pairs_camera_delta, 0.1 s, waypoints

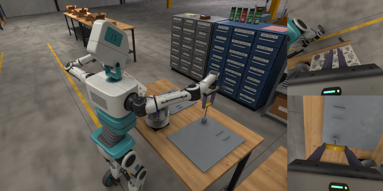R 494 75 1309, 4 83 56, -84 33 -43, 79. L -320 -141 1505, 5 83 56, -41 -49 77, 19. Base. Camera 1789, -5 -83 -56

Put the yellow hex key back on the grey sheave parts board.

R: position x=+0 y=+4 z=+4 rotation rx=+0.0 ry=-0.4 rz=-0.2 grip=-11 | L: position x=-1 y=+0 z=+0 rotation rx=+0.1 ry=-0.3 rz=-0.2 | base forward=+0 left=+0 turn_left=+0.0
